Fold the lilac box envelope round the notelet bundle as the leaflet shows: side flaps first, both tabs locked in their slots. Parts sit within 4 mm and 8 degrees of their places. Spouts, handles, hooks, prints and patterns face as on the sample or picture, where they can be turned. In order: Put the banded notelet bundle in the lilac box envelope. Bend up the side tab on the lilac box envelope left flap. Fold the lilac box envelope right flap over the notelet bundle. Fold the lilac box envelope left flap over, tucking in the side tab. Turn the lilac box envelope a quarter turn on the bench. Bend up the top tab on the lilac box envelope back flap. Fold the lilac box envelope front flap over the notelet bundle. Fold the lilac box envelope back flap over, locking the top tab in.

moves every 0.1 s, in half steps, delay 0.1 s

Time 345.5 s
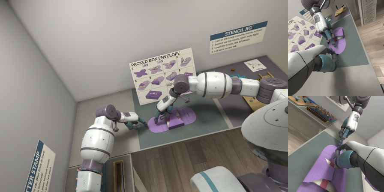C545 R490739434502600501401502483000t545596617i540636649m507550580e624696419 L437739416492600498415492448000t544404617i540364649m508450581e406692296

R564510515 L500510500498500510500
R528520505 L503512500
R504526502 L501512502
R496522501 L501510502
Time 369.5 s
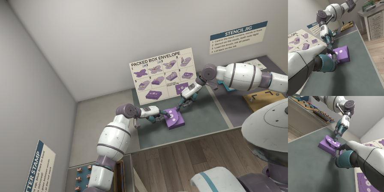C545 R526738450491600498402491482000t545596617i540636650m507550580e657694413 L475739423517598504417517447000t544404617i540365650m508450581e410701303

Li500501501
L498506501
L498506501
Ri499495502 Li500501500
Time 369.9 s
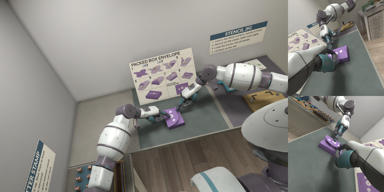C545 R526739450491600498402491482000t545596617i540637649m507550580e657694413 L475739423517598504417517447000t544404617i540364650m508450581e410701303

Li500502500
hold
hold
hold
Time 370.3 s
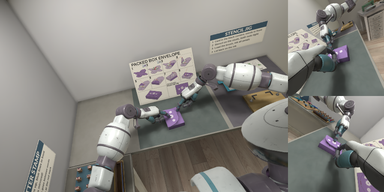C545 R526738450491600498402491482000t545596617i540637649m507550580e657694413 L474739423517598504417516447000t544404617i540364650m508450581e410701303

hold
L501502502
Ri499494503 L501504502
L504506502
L504508502
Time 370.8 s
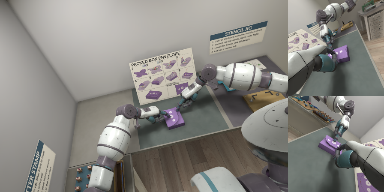C545 R526738450491600498402491482000t545596617i540636650m507550580e657694413 L475740423517598504417516447000t544404617i540364650m508450581e410701303

Li500501501
Ri500495502
hold
Ri500496501
Li499500500
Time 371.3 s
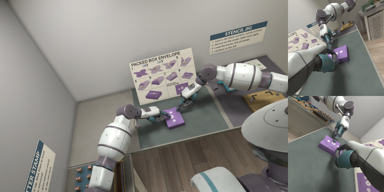C545 R526738450491600498402491482000t545596617i540636650m507550580e657694413 L475740423517598504417517447000t544404617i540364650m508450581e410701303

R500508500
R497504500
R497500500 Li500500499
R497496500i499496501 L501500502
R500490500 L500490500
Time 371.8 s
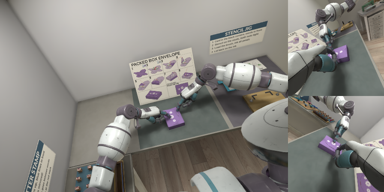C545 R526738450492600498402491482000t545596617i540635650m507550580e657694414 L475740423517598504417517447000t544404617i540364649m508450581e410701303

R504480502 L497476500
R514462504e510472505 L489458499
R527442506i500503499 L478438496
R539432508i501504499 L465426491
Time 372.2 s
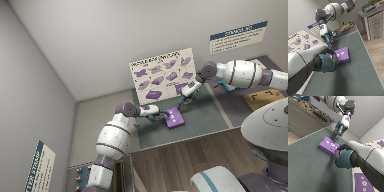C545 R527733450493600499402493482000t545596617i539632651m507550580e657691414 L474734423517599504417516447000t544404617i540364649m508450581e410700304

R546430510 L457426487
R540440510 L460438490
R529456506 L469456495
R517476504 L482474497e493482498
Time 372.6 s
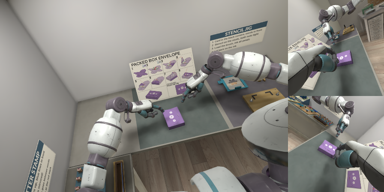C545 R536719452493600499402493482000t545596617i540636650m507550580e664685414 L466720421517599504417516447000t544404617i540364649m508450581e407694302

R508488503 L492488499
hold
L500500500
hold
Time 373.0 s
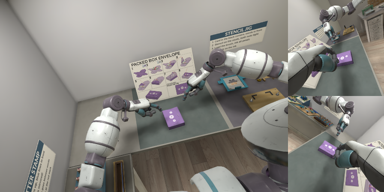C545 R537717453493600499402493482000t545596617i540636650m507550580e665684414 L464718421517599504417516447000t544404617i540364649m508450581e406691301

hold
hold
hold
hold
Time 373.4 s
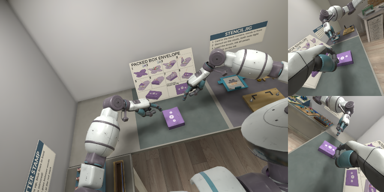C545 R537717453493600499402493482000t545596617i540636650m507550580e665684414 L464718421517599504417516447000t544404617i540364649m508450581e406691301

hold
hold
hold
hold
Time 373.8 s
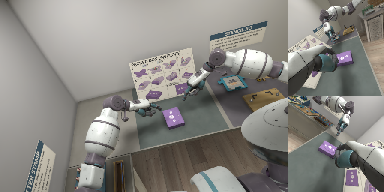C545 R537717453493600499402493482000t545596617i540636650m507550580e665684414 L464718421517599504417516447000t544404617i540364649m508450581e406691301

done
